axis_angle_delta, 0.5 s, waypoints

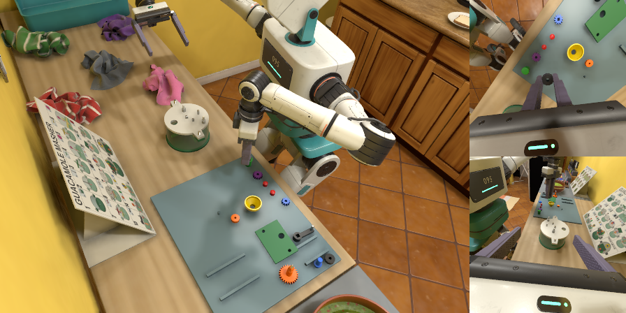R 464 -215 242, -16 89 -43, 98 17 0, 128. L 369 269 136, 0 1 -100, 53 85 0, 25. Base. Camera 696 851 893, -29 -59 -75, -92 39 6

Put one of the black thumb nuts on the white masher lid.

right position: 0.0 0.0 0.0
left position: 4.5 -9.3 2.6; rotation: 0.00 -0.01 1.00 63.3; gripper: 0.0
base: 0.0 0.0 0.0
